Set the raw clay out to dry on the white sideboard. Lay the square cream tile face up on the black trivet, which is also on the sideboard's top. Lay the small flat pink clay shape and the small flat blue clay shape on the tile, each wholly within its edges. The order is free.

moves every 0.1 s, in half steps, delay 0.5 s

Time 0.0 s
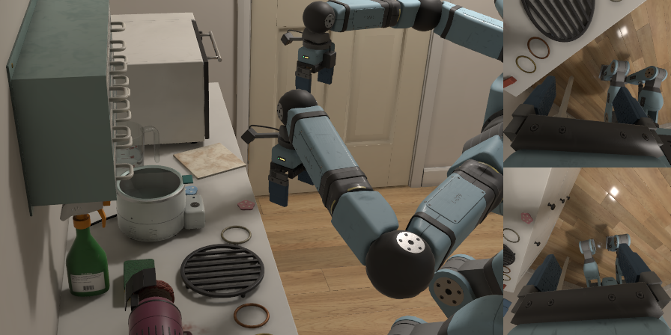C530 R543680662500600500558500582094e621648724 L526691555500600500558500582094e561666463

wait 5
Re499500502 Le498508501
hold
hold
hold
Re499500502 Le498510501
hold
Re500498500 Le497516503
hold
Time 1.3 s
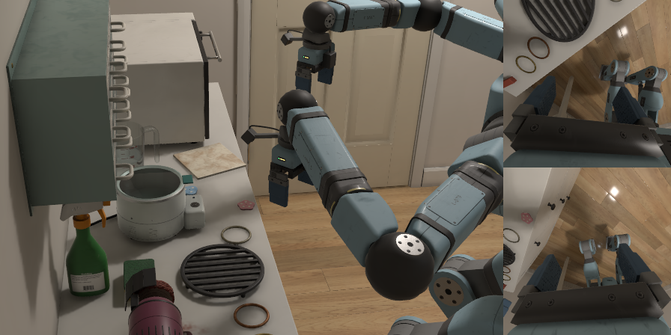C530 R543680662500600500558500582094e621648724 L526691554500600500558500582094e561667463

Re500500500 Le497514503
Le497518503
Le497522503
Le493532508
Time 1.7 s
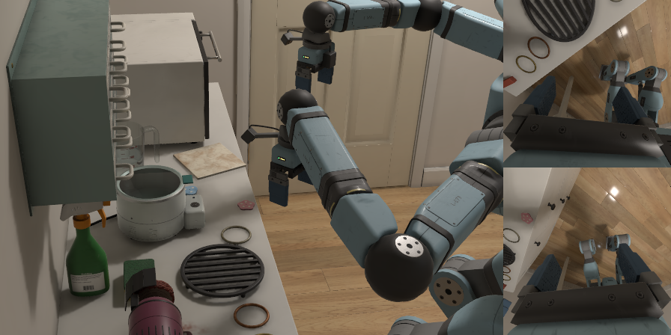C530 R543680662500600500558500582094e621648724 L526691554500600500558500582094e561668463

Le493540510
Le492546514
Le490554518
R501500502 L499502502500500500460e490552520
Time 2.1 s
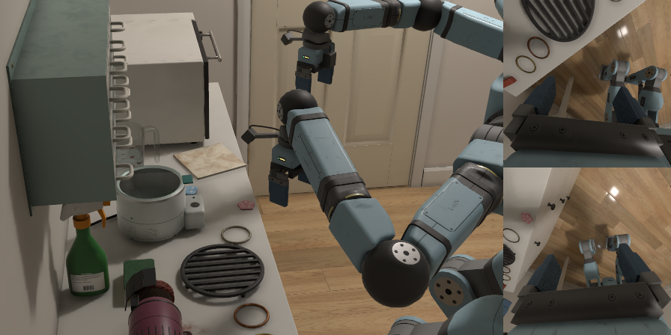C530 R543680662500600500558500582094e621648724 L526691555500600500558500582094e560671464

R512500514 L490506518500500500460e482506518
R524500530 L479514535500500500460e473482519
R533500541 L467518553500500500461e456528547
R537500544 L459524567e444560575
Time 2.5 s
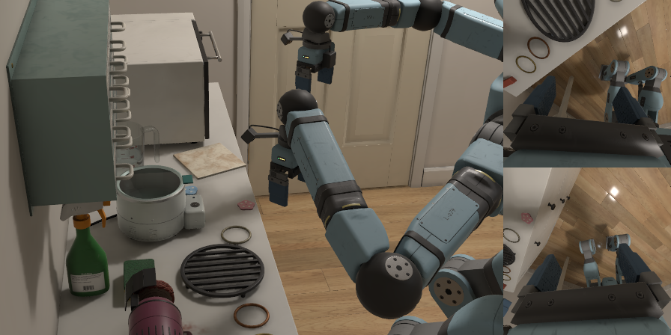C530 R543680662500600500558500582094e621647724 L526691554500600500558500582094e558679467

R536502546 L454530576500502500500e442548583
R539500549 L452532582e447530580
R543498553 L451532587e452532584
R543500553 L448532589e455530587
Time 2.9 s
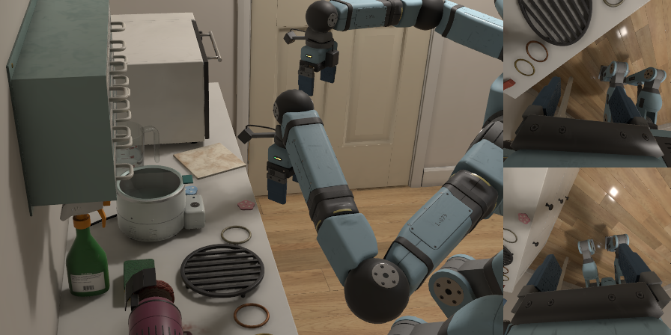C530 R546680666500600500558500582094e624648727 L523692558500600500558500582069e554683471

R543502553 L447534586
R543500553 L447534586
R543498553 L447534586
R543500553 L447534584502502501500
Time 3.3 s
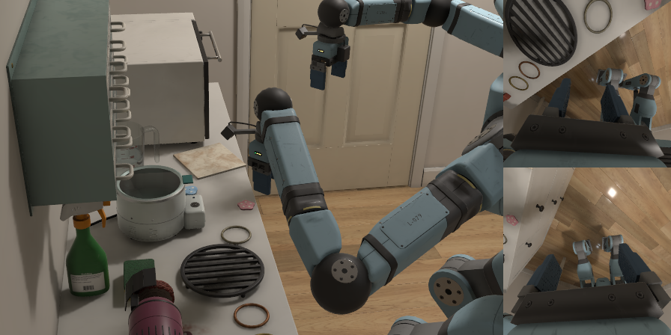C530 R555680676500600500558500582094e633649737 L514698574501600500558500581052e542694488

R541500550 L447536584
R539500545 L447536586
R529500534 L447536586
R514500517 L446536584
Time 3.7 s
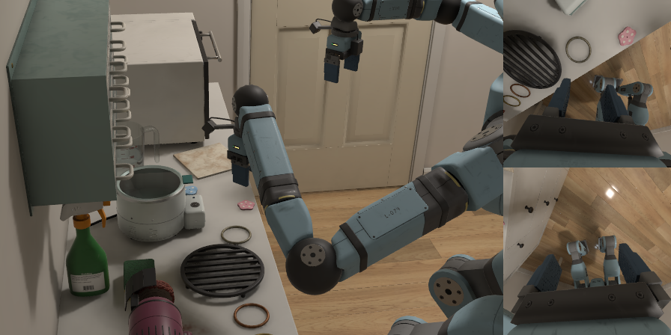C530 R564680688500600500558500582094e643650747 L502706594501600499558500581052e533701508

L445540579
L441544576e491484579
L437554563e494482569
L432564538501500502500e500492556
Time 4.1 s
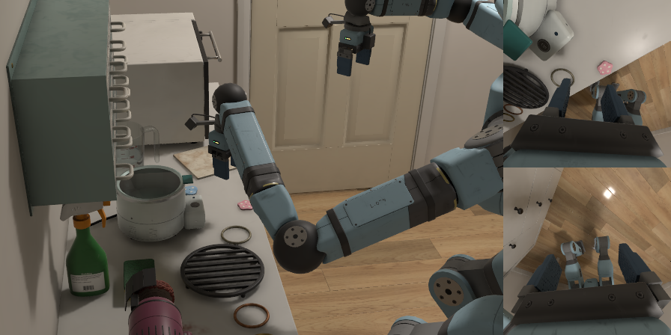C530 R573680699500600500558500582094e655651755 L491713613501600500559500581052e528704528

L440572518
L462568501
L483552495
R500500500 L495528494
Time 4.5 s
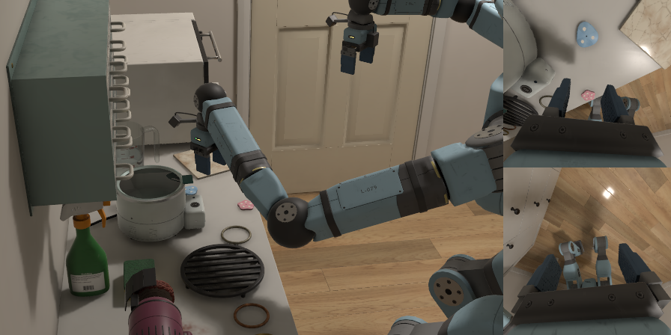C530 R575680701500600500558500582094e657651756 L479721632501600500559500580052e526702548

hold
hold
hold
hold
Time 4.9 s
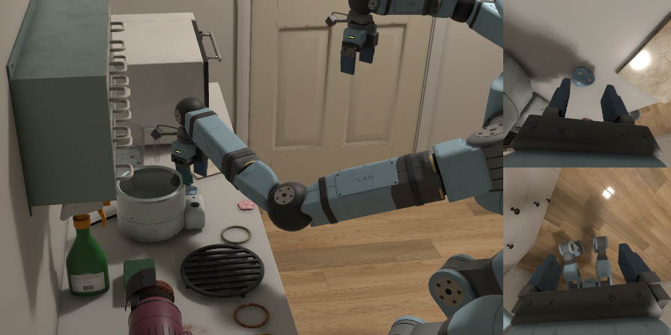C530 R575680701500600500558500582094e657651756 L467735637500600499560500580052e526702558

L499514498500500500497
L499524498500500500496
L500518500
L500506500
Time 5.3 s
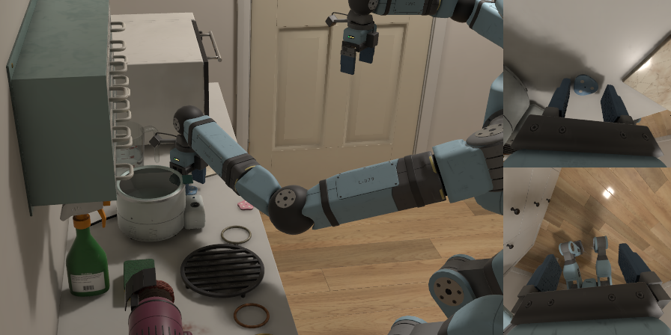C530 R575680701500600500558500582094e657651756 L466738637500600500559500580052e527703558

L500500500500500500497
hold
L500500500500500500497
hold
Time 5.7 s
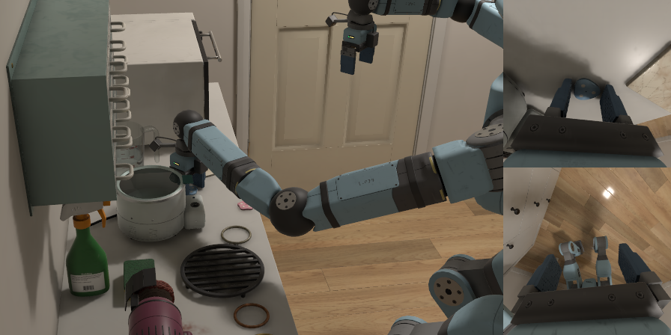C530 R575680701500600500558500582094e657651756 L466741636500600500559500580048e527704557

L500500500500500500497
hold
hold
hold
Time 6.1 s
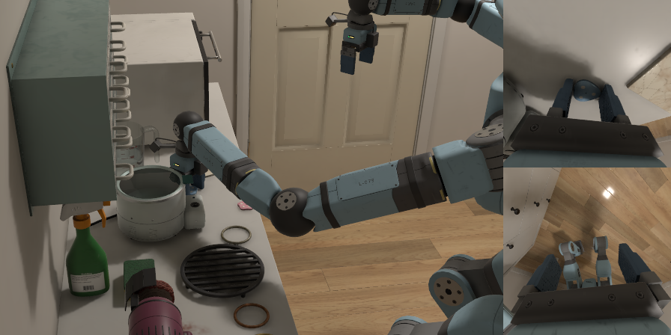C530 R575680701500600500558500582094e657651756 L466742636500600500559500580042e527705558

L500500500500500500497
L500500500500500500496
L500500500500500500509
L500500500500500500497
L500500500500500500496
L500500500500500500509
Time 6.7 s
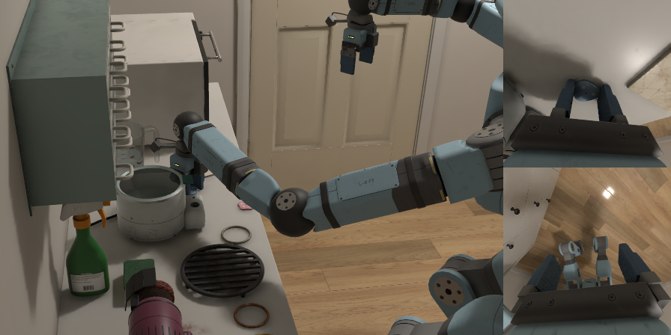C530 R575680701500600500558500582094e657651756 L466742636500600500559500580039e527705558

hold
L500500500500500500509
hold
hold
hold
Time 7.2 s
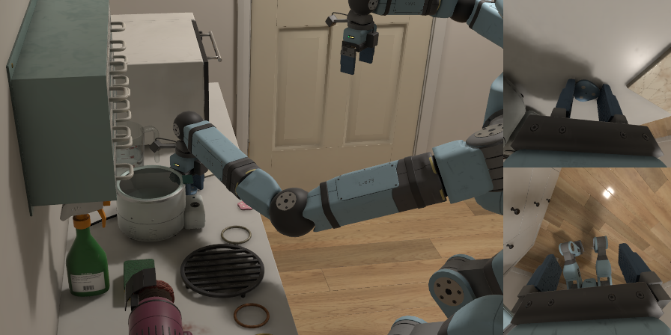C530 R575680701500600500558500582094e657651756 L466742636500600500559500580038e527705558

hold
L499484502
L501470504
L505466512
L507474517
L505486512
L501496504
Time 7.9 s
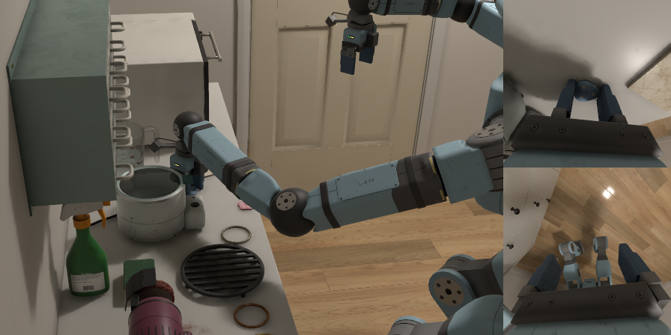C530 R575680701500600500558500582094e657651756 L466742636500600500559500580038e527705558

hold
hold
L508500523500502500500
L517500547500504500500
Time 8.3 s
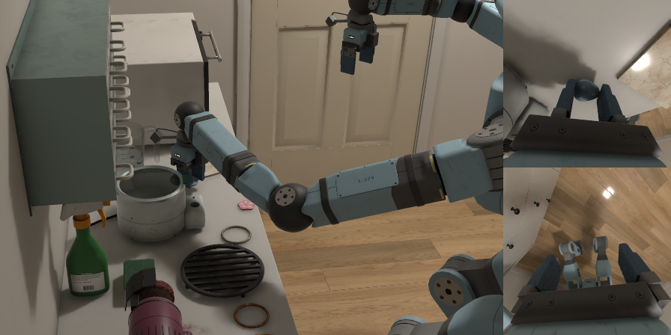C530 R575680701500600500558500582094e657651756 L467735639500600500560500580038e526702560

L524498572500508500500
L530500588500510500500
L532502593500510500500
L529508584500510500500
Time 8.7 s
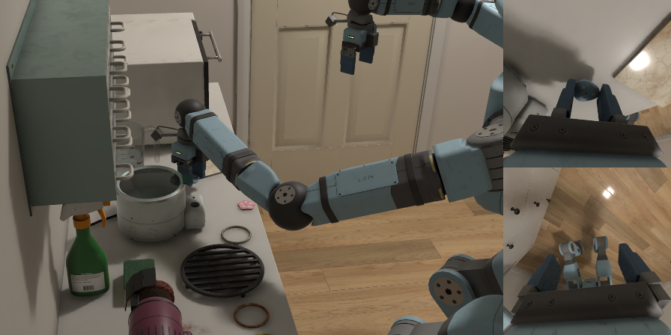C530 R575680701500600500558500582094e657651756 L467735640500600500560500580038e526702560

L519522554e513494546
L509532526e507500519
L502522507e503504505
hold
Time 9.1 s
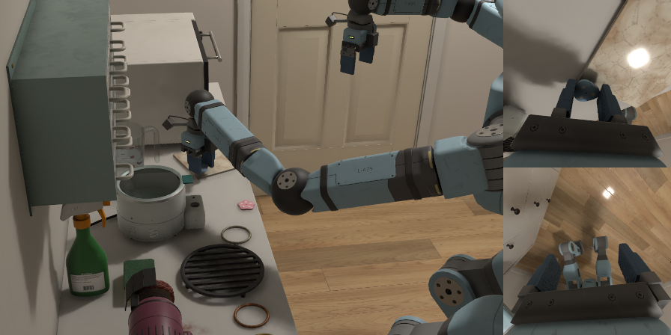C530 R575680701500600500558500582094e657651756 L473735657500600500564500576038e528701572

L500500500
L500500500500502500500
hold
hold
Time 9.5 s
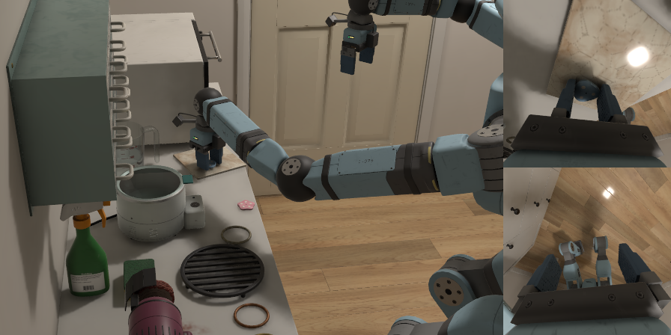C530 R575680701500600500558500582094e657651756 L477740667500600500567500574038e531699583

L500500500500500500517
hold
hold
hold
hold
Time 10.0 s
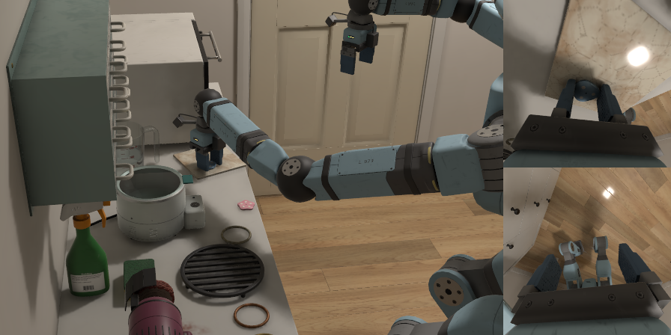C530 R575680701500600500558500582094e657651756 L477740667500600500568500574038e531700583

hold
hold
hold
L500504500
L502508499
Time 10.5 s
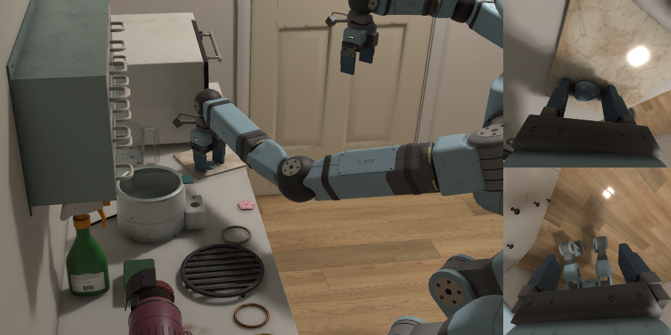C530 R575680701500600500558500582094e657651756 L477740667500600500568500574055e531700583

L510508495500508500500
L522508490500516500500
L534508485500524500500
L543508482500532500500
L546508478500536500500
L544508480500536500500
L538508484498530499500
L529508488498522499500
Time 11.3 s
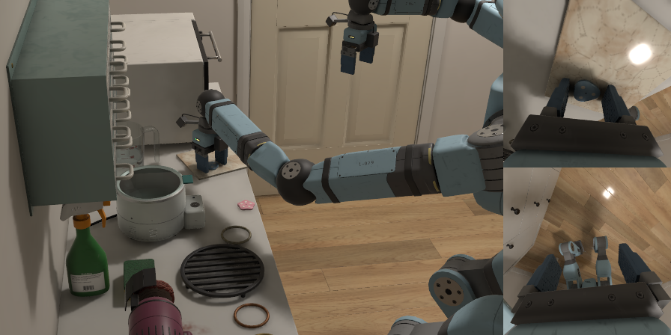C530 R575680701500600500558500582094e657651756 L479740666500600500572500569055e531701581

L516508494
L505508497500504500500
hold
hold
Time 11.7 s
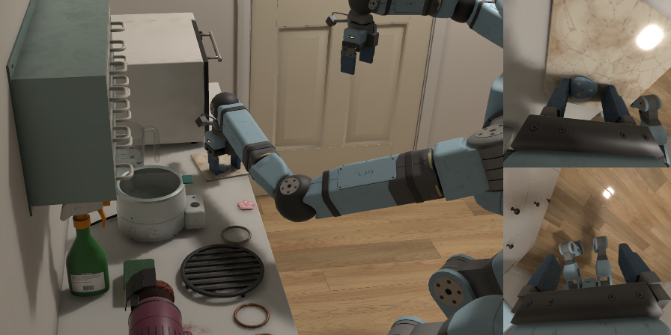C530 R575680701500600500558500582094e657651756 L488740662500600501587500549055e530706572

L499482496
L503458484500500500497
L511458449
L523480415
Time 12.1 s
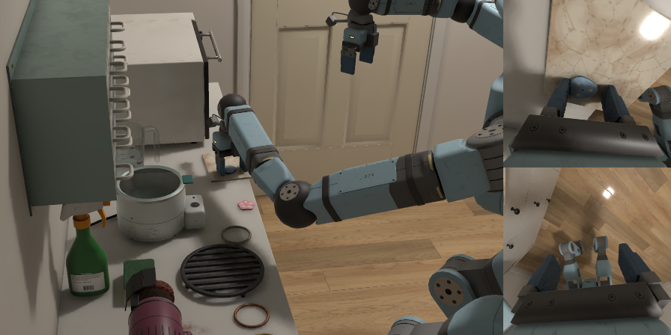C530 R575680701500600500558500582094e657651756 L492740661500600500592500540055e530707569

L527496395
L527502391e501510385
L528504392498502499500
L527508397
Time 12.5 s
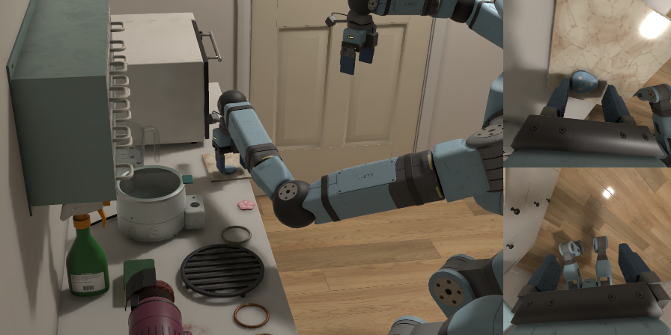C530 R575680701500600500558500582094e657651756 L492736659500600500592500540055e529706567

L520520420
L513532450
L506524475
hold
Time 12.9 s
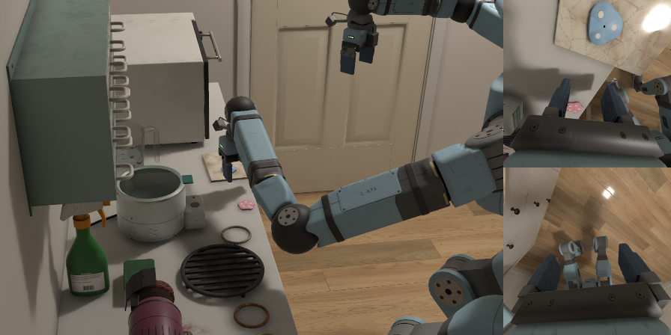C530 R575680701500600500558500582094e657651756 L498733638499600500592500540052e528709545

hold
hold
L499514502500500500497
L499526502
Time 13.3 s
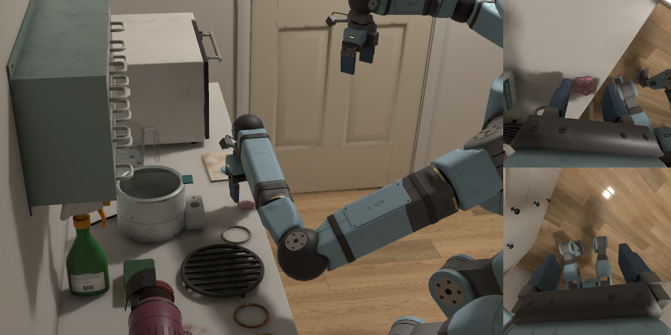C530 R575680701500600500558500582094e657651756 L502737621499600500592501539052e531710527

L500520500
L500506500500500500497
hold
L500500500500500500497
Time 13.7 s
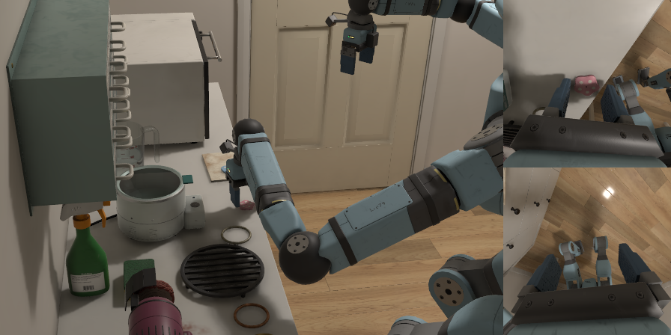C530 R575680701500600500558500582094e657651756 L503738620500600500592500539052e531710526

hold
L500500500500500500497
hold
hold
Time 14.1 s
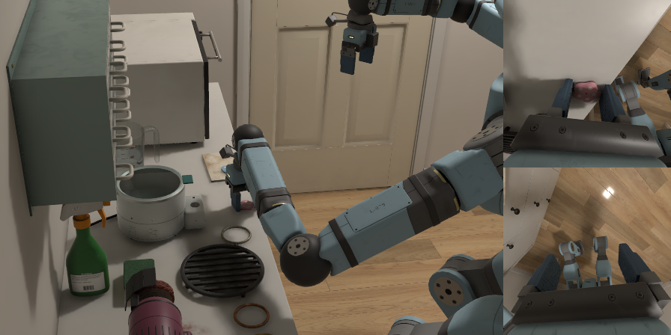C530 R575680701500600500558500582094e657651756 L502742620500600500592500539046e532711526

hold
L499486502500500500497
L499470504500500500496
L497468511500500500509
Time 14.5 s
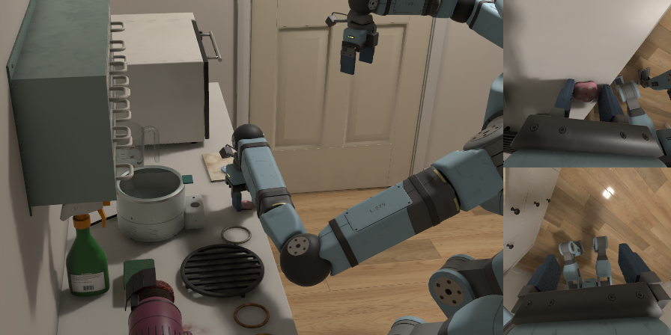C530 R575680701500600500558500582094e657651756 L502742620500600500592500539041e532711526

L495474517500500500509
L496486513
hold
hold
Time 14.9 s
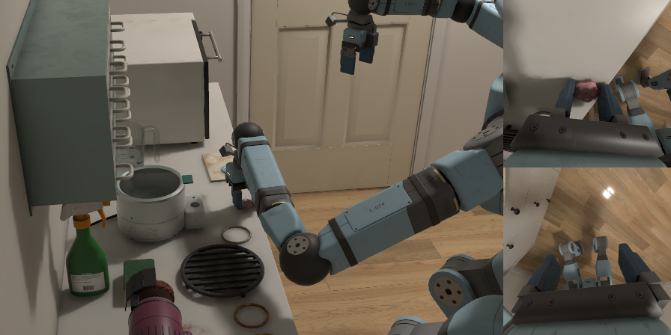C530 R575680701500600500558500582094e657651756 L502739620500600500592500539039e532711526

hold
hold
hold
L494498525
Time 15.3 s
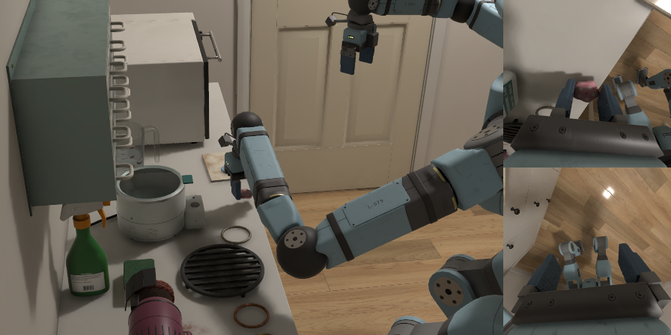C530 R575680701500600500558500582094e657651756 L502735623500600500592500539040e530709529

L486498554
L478500581
L473500596
L473498603
L473498605
L472498606
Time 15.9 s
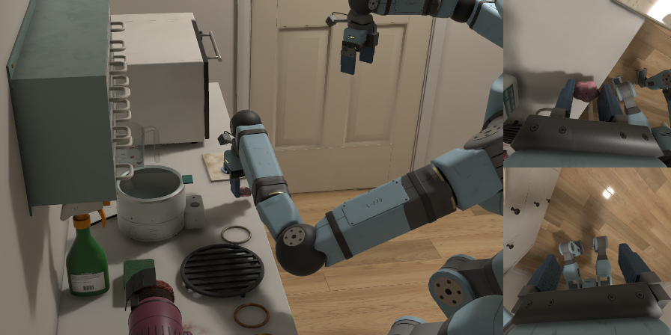C530 R575680701500600500558500582094e657651756 L500735629500600500592500539039e529710536

L470498606
L471500602
L474506594
L482522566
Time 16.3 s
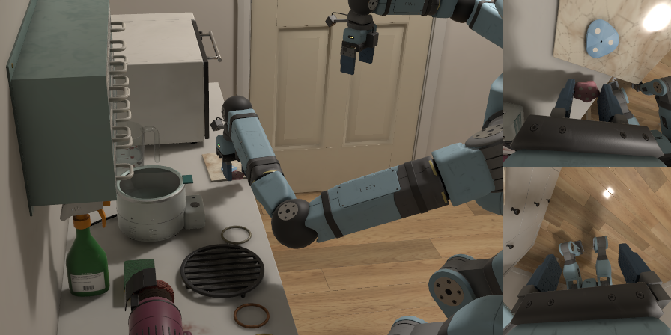C530 R575680701500600500558500582094e657651756 L495735648500600499592500539039e528708553

L492534533
L497526510502500501500
hold
hold
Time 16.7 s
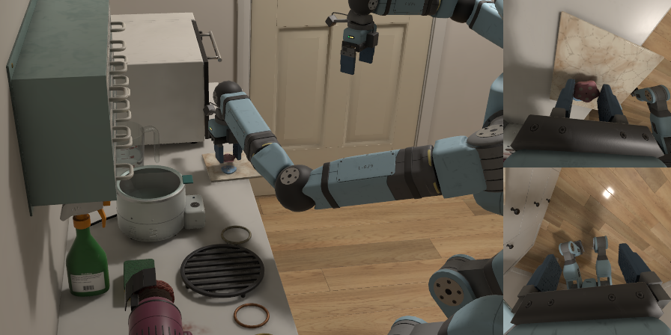C530 R575680701500600500558500582094e657651756 L489735670501600499592500539039e530702578

hold
L498500499
L498500499500500500515
hold
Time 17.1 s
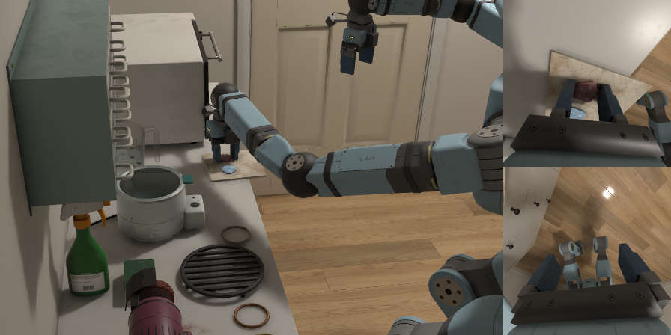C530 R575680701500600500558500582094e657651756 L487740677500600500592500539039e534700589

hold
hold
hold
hold
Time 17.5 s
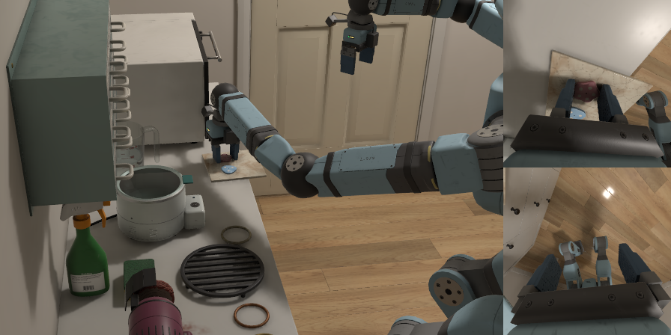C530 R575680701500600500558500582094e657651756 L487740677500600500592500539039e534700589

L500482500500502508500e490488491
L498462499497504518500
L502456499494506527500
L511464499494508534500
L520476496493508536500
L531488493493508536481
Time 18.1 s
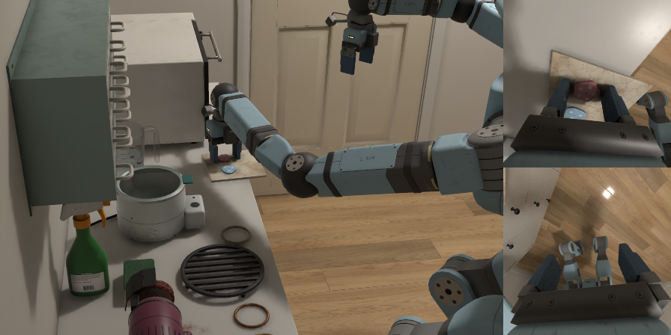C530 R575680701500600500558500582094e657651756 L487739677499600500592501539054e534700589

L536494492493508536500
L538494493493508536500
L538494493492508535500
L538494493492508533500
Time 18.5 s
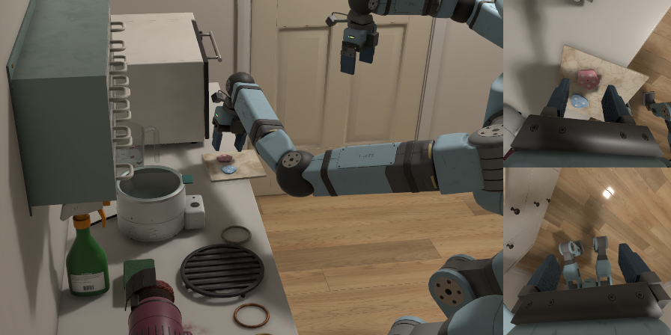C530 R575680701500600500558500582094e657651756 L489730676473596496591526532054e530697583

L538496491493508536500
L538498491493508536500
L538498493492506535500
L538498493492506535500
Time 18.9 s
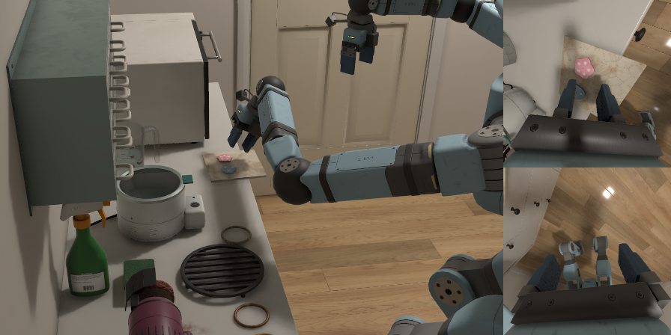C530 R575680701500600500558500582094e657651756 L496729675451587494583549526035e529698579

L540502493493506536500
L540502493493504536500
L540502493492504535500e502492515
L540506493491504537500e503492518
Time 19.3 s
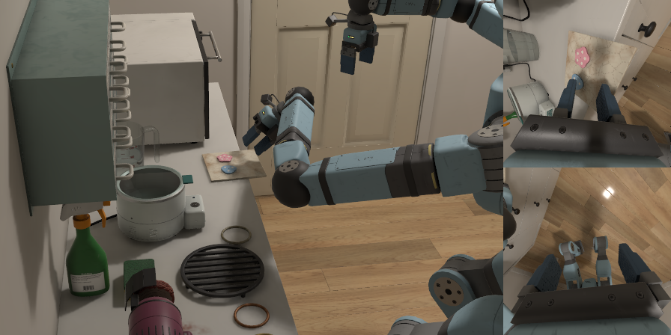C530 R575680701500600500558500582094e657651756 L505728673429570494568571518035e529699576

L530520497493504538500e507502519
L519534499493504536500e511508524
L506542500492504535500
L498544501492504535500
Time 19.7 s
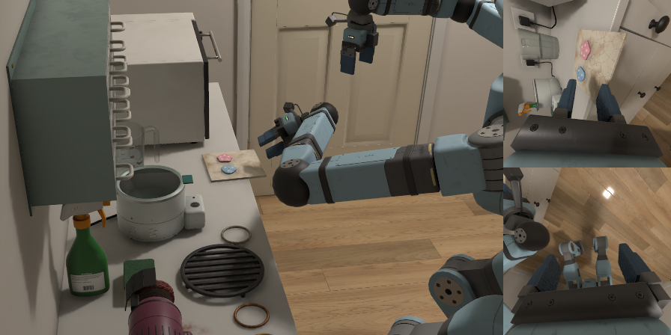C530 R575680701500600500558500582094e657651756 L514728671412547494547588511035e529699577

L487536500493504529500
L473526500496502522500
L454514501497494511500
L441506503499486502500
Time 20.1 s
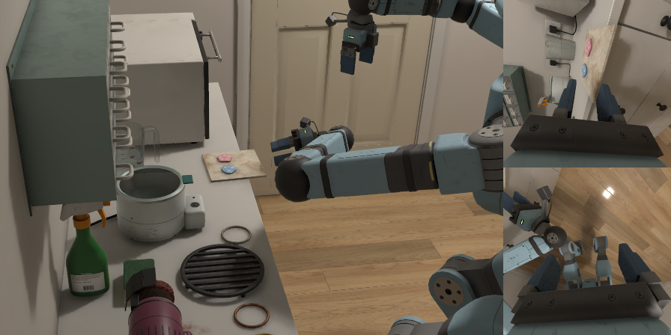C530 R575680701500600500558500582094e657651756 L519733671402521495520598505035e530698582

L441500503501486498500
L449500501500490500500
L470500501
hold
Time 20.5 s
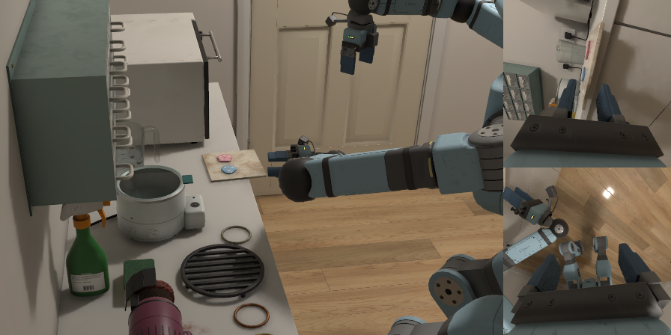C530 R575680701500600500558500582094e657651756 L515740671400500496500600500035e532701585

L500498500
hold
hold
hold
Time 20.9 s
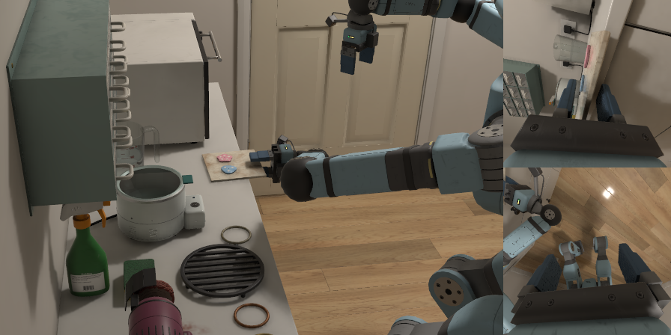C530 R575680701500600500558500582094e657651756 L503741671401499487499600500035e533702587

L500500500500500500464
hold
hold
hold
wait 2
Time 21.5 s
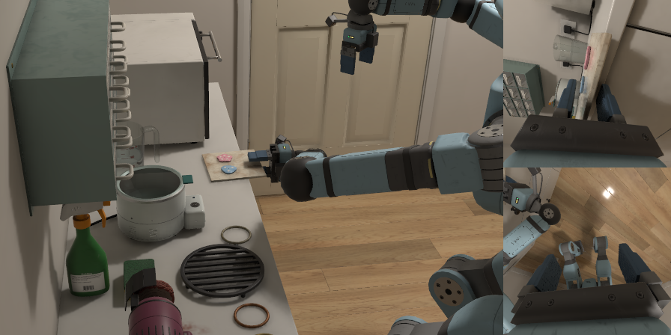C530 R575680701500600500558500582094e657651756 L503741671401500487500600500035e533701587

hold
hold
hold
L500484500e495486503
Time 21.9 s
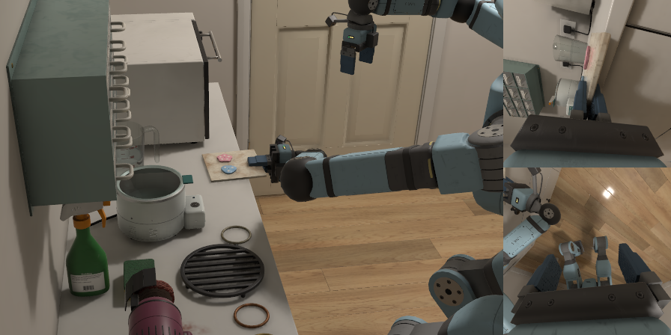C530 R575680701500600500558500582094e657651756 L503741671401500487500600500007e533702587

L500470500
L500464500
L501466498
L500476500
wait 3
